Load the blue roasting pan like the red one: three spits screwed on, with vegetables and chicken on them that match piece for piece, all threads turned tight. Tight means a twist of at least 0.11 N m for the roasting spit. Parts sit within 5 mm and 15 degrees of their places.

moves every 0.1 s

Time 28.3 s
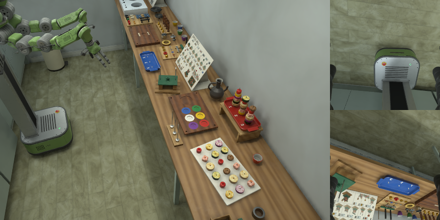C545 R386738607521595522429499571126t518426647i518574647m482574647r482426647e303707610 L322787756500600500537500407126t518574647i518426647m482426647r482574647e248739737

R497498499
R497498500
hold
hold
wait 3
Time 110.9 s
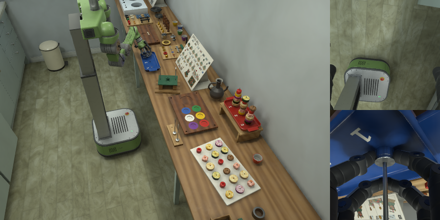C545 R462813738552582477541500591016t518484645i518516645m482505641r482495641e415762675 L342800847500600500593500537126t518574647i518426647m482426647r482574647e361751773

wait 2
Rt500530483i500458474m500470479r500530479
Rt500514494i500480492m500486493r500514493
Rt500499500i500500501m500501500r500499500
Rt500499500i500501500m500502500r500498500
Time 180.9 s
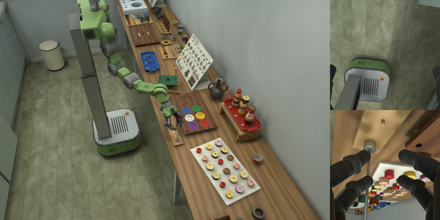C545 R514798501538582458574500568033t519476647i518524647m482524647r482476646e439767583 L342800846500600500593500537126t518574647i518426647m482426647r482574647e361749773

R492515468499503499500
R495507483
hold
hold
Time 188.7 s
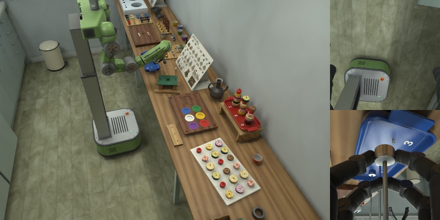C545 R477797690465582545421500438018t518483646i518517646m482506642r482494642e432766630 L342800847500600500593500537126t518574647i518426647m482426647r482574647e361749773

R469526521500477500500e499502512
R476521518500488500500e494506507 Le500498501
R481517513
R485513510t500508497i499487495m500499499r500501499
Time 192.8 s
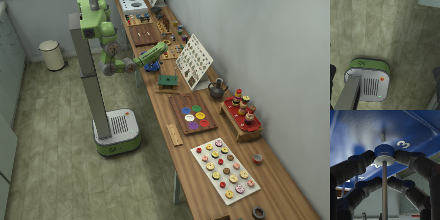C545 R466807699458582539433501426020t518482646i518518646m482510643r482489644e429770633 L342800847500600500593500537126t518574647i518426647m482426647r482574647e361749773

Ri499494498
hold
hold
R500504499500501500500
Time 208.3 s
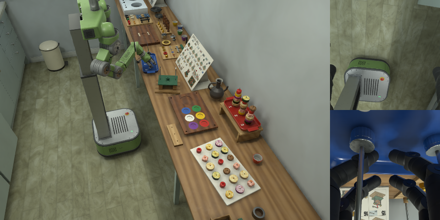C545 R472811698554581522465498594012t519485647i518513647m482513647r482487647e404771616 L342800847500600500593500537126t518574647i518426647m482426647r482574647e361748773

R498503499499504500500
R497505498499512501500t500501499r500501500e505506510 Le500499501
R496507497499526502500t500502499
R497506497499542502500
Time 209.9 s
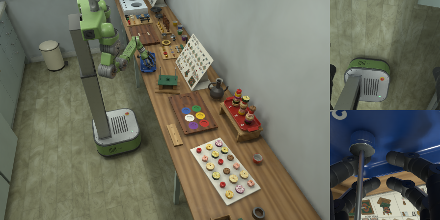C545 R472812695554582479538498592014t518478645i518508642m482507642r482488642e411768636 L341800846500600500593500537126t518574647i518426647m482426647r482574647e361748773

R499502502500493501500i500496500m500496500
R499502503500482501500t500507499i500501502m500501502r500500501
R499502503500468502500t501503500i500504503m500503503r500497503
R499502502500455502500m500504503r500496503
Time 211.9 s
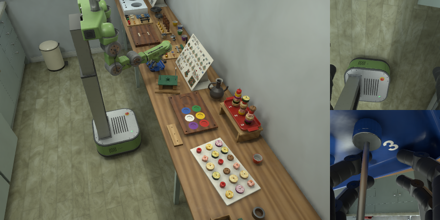C545 R466813697444582514476500403026t519479647i518521647m482521646r482479647e438761642 L342801847500600500593500537126t518574647i518426647m482426647r482574647e361748773

Rt500503499i500496499m500496499r500504499
R498500499498498500500t500507498i500489497m500490497r500510497
Rt500510496i500484494m500484494r500516494
Rt500511496i500484494m500484494r500516494
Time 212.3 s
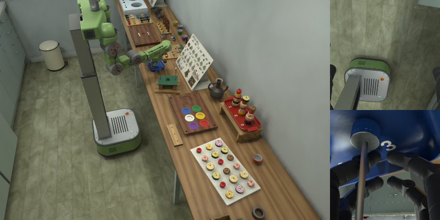C545 R466813697444582513478500403000t519491644i518507643m482507643r482493643e439759644 L342800847500600500593500537126t518574647i518426647m482426647r482574647e361748773

Rt500498502i500503503m500503503r500497503
Rt500496503i500506504m500505503r500495503
Rt500499501i500501501m500500501r500500501
Rt500499501i500503501m500503501r500497501
hold
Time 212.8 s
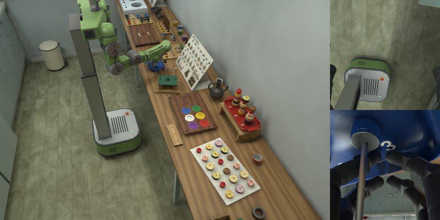C545 R466813697444582513478500403005t519488646i518509645m482509645r482490645e439759643 L342800847500600500593500537126t518574647i518426647m482426647r482574647e361748773

hold
R499499499500500500500i500502501r500499501
hold
hold
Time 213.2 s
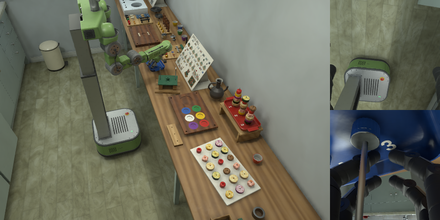C545 R466813697443581513477500403010t519487647i518512646m482512646r482487647e439760643 L342800847500600500593500537126t518574647i518426647m482426647r482574647e361748773

hold
R499499499500500500500
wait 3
Rt500497500i500503500m500503501r500497500
Rt500491500i500509500m500509501r500491500
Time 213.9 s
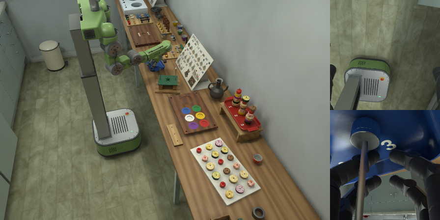C545 R466813697443581513477500403013t519485647i518514647m482514646r482486647e439759643 L342800847500600500593500537126t518574647i518426647m482426647r482574647e361748773

Rt500489500i500511500m500512500r500489500
Ri500509500m500509500r500491500
hold
hold
hold
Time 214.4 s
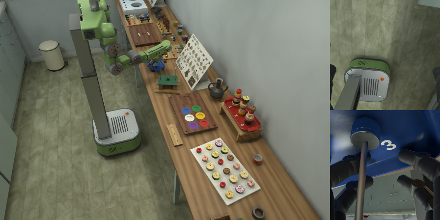C545 R466813697443581513477500403033t519476647i518524647m482524647r482476647e439759643 L342800847500600500593500537126t518574647i518426647m482426647r482574647e361748773

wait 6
R500500499
R501500502499499499500
R502499504
R499499499500500500500
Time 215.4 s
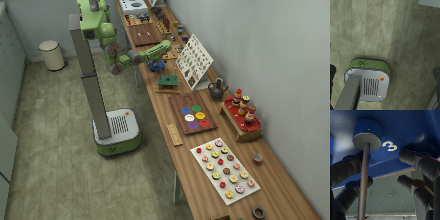C545 R467813698444582514477501403033t519476647i518524647m482524647r482475647e440760644 L342800846500600500593500537126t518574647i518426647m482426647r482574647e361748773

R498499498499500500500
R498500499498499500500
hold
hold
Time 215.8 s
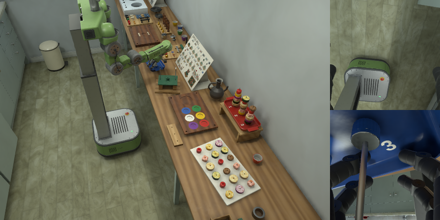C545 R467813698444582513478500403033t519476647i518524647m482524647r482475647e440759644 L342800847500600500593500537126t518574647i518426647m482426647r482574647e361748773

R499500499
hold
R499499501498499499500
R500499503
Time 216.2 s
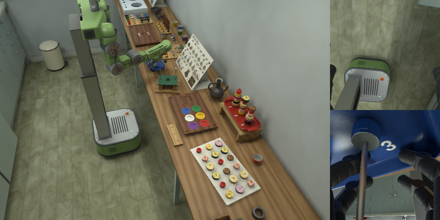C545 R467813698444582512478499402033t519476647i518524647m482524647r482475647e440759644 L342800847500600500593500537126t518574647i518426647m482426647r482574647e361748773

R501499505499500499500
R502499506
R503499507
R503499506
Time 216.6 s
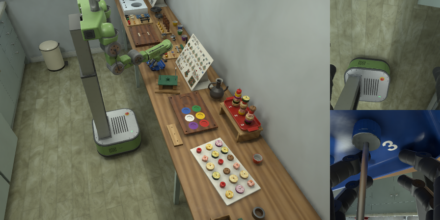C545 R468813700444582513477500403033t519476647i518524647m482524647r482475647e441760645 L342800847500600500593500537126t518574647i518426647m482426647r482574647e361748773

R502498504498499499500
hold
hold
hold
hold
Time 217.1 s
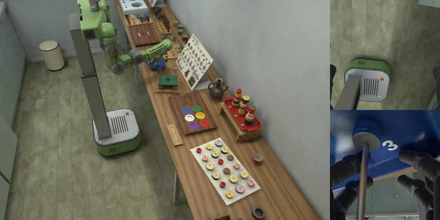C545 R468813701444582513478500403033t519476647i518524647m482524647r482475647e442759646 L342800847500600500593500537126t518574647i518426647m482426647r482574647e361748773

R499497501
R499495501
R499493501
R499492501
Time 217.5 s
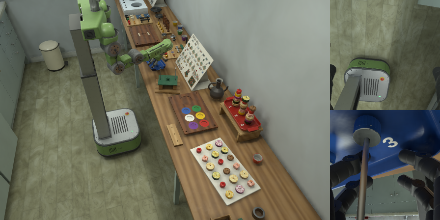C545 R468812701444582513477500403033t519476647i518524647m482524647r482475647e442759646 L342800847500600500593500537126t518574647i518426647m482426647r482574647e361748773

R499492500
hold
R500496501
hold
hold
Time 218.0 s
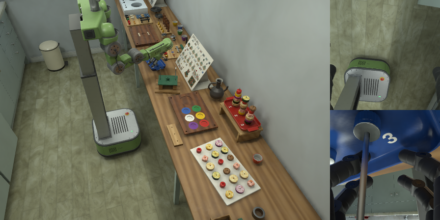C545 R468810701444582513477500403033t519476647i518524647m482524647r482475647e442757646 L342800847500600500593500537126t518574647i518426647m482426647r482574647e361748773

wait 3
R499497501 L499499499
L499498499
R499496501 L499498499
L499497499
R499495500e501495504 L499497499e500497501
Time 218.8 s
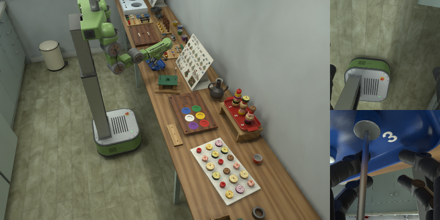C545 R468809701444582513477500403033t519476647i518524647m482524647r482475647e442757646 L342800847500600500593500537126t518574647i518426647m482426647r482574647e361748773

R499495500e501493504 L499497499
R500495501e501493504 L499497500
R499495501 L500497499
R499494501e501495503 L500496499e500497500
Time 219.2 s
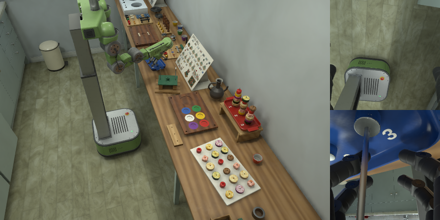C545 R468808701444582513477500403033t519476647i518524647m482524647r482475647e442755646 L342799847500600500593500537126t518574647i518426647m482426647r482574647e361746773

R499494501e501494504 L499496499e500496501
R500494501e501494504 L499496499e500496501
R499494501e501493504 L499496499e500496501
R499494500e501493503 L499495499e500496501
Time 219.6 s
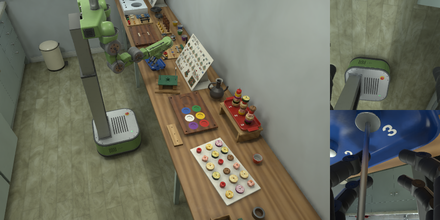C545 R468807701444582513477500403033t519476647i518524647m482524647r482475647e442754646 L342797847500600500593500537126t518574647i518426647m482426647r482574647e361745773

R499494500e501493503 L499495499e500496501
R500493500e501493504 L499495499e500496501
R500493501e501493503 L500495499e500495501
R500493501e501493503 L500494499e501494500
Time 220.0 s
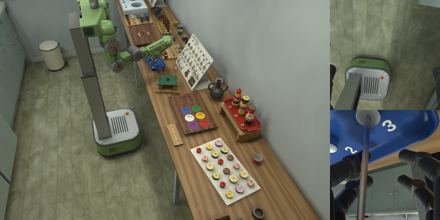C545 R468805701444582512478499403033t519476647i518524647m482524647r482475647e442752646 L342795847500600500593500537126t518574647i518426647m482426647r482574647e361743773

R499493500e501493503 L499494499e501494500
R499493500e501492503 L499495499e500495501
R500493500e502492503 L499495499e500495500
R500493500e502492503 L500494499e500495501
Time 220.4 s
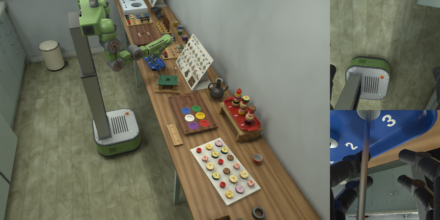C545 R468802701445582512478499403033t519476647i518524647m482524647r482475647e442749646 L342793847500600500593500537126t518574647i518426647m482426647r482574647e361740773

R500493500e502492503 L500494499e500495501
R500493500e501492502 L500494499e500495500
R500493500e501493503 L499493499e500494500
R500493500e501493502 L499493499e500494500
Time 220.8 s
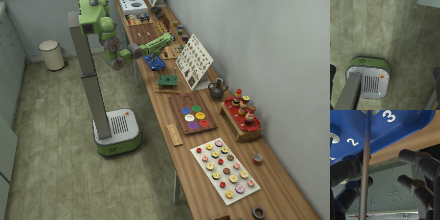C545 R468800701445582512478499402033t519476647i518524647m482524647r482475647e442747646 L342790847500600500593500537126t518574647i518426647m482426647r482574647e361738773

R499494499e501494502 L499494499e500495500
R499494499e501494502 L499494498e500495500
R499494499e501494502 L499494498e500495501
R500494499e501493501 L500494499e500495501
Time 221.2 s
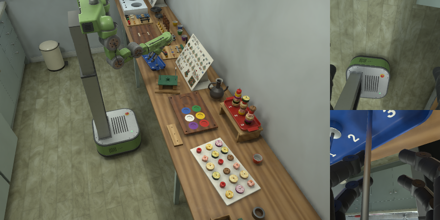C545 R468797701445583511478499402033t519476647i518524647m482524647r482475647e442744647 L341788847500600500593500537126t518574647i518426647m482426647r482574647e361736772

R500495498e501494501 L500494499e500495501
R499495498e501495501 L499494498e500495501
R499495498e500496501 L499494498e500495500
R499494499e500496501 L499494498e500495501
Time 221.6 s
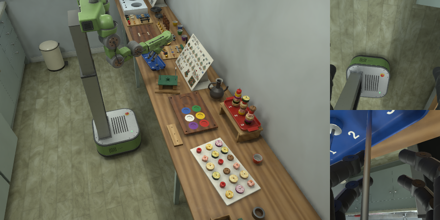C545 R468796701445583511478498402033t519476647i518524647m482524647r482475647e442742647 L342786847500600500593500537126t518574647i518426647m482426647r482574647e361733772

R499495499e500495501 L500495499e500496501
R499495499e500495501 L500495499e500496501
R500495499e500496501 L500495499e500496501
R500496499e501497501 L499495498e500496501
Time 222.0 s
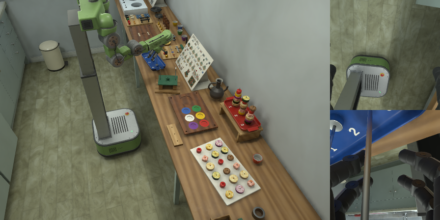C545 R468793701445583511478498402033t519476647i518524647m482524647r482475647e442740647 L342784847500600500593500537126t518574647i518426647m482426647r482574647e361732772

R499496498e501497501 L499495498e500496501
R499496498e500497501 L499496498e500497501
R499496499e500497501 L499497499e500497501
R499497499e501498501 L499497499e500497501
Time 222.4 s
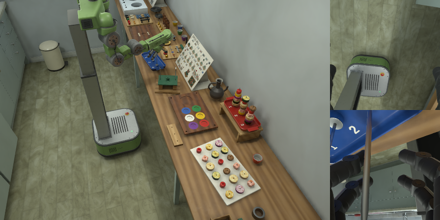C545 R468792701445583511478498402033t519476647i518524647m482524647r482475647e442739647 L342783847500600500593500537126t518574647i518426647m482426647r482574647e361730772

R499497499e500498500 L500496499e500498501
Re501498501 Le501498501
R500498498 L500497498
R500498498e500498500 Le500499501
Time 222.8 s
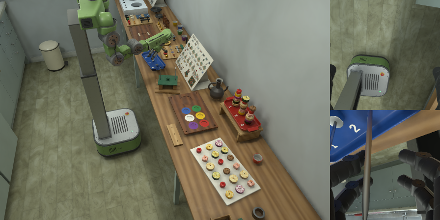C545 R468791701445583511478498402033t519476647i518524647m482524647r482475647e442738647 L342782847500600500593500537126t518574647i518426647m482426647r482574647e361729772

Re500499501 L499498498
R499499499e500499501 Le500499501
R499499499e500499501
Re500500501
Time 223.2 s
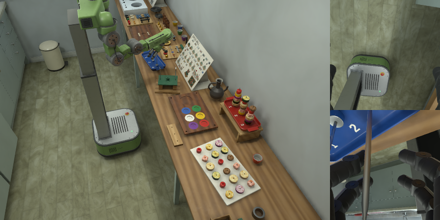C545 R468791701445583511478498402033t519476647i518524647m482524647r482475647e442737647 L342782847500600500593500537126t518574647i518426647m482426647r482574647e361729772

hold
hold
hold
R504499504
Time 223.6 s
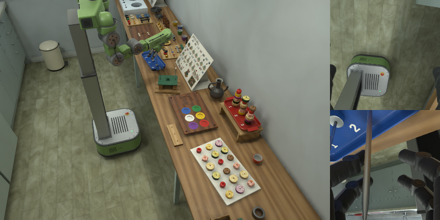C545 R469791701445583511478498402033t519476647i518524647m482524647r482475647e442738647 L342782847500600500593500537126t518574647i518426647m482426647r482574647e361729772

R509499508500501501500
R514499505500503501500
R516500499501505500500
R517500496501505500500
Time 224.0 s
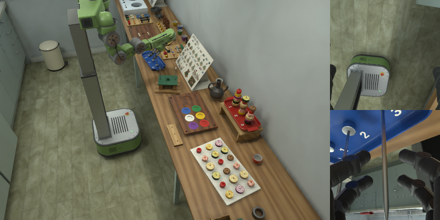C545 R474791703444582513474498403033t519476647i518524647m482524647r482475647e447737649 L342782847500600500593500537126t518574647i518426647m482426647r482574647e361729772

R515502495500505500500
R510511496500504500500
R504522497
R501528499500501499500
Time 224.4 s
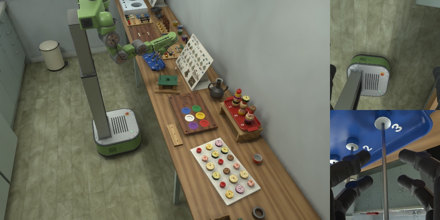C545 R479798702444582516470498405033t519476647i518524647m482524647r482475647e450741649 L342782847500600500593500537126t518574647i518426647m482426647r482574647e361729772

R500530499
R498528499
R498524499
R497519499
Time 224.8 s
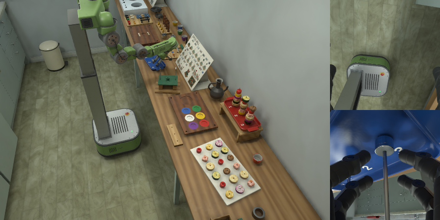C545 R479808702445582516469498405033t519476647i518524647m482524647r482475647e450749649 L342782847500600500593500537126t518574647i518426647m482426647r482574647e361729772

R497514499
R498507499
hold
hold
R498500500
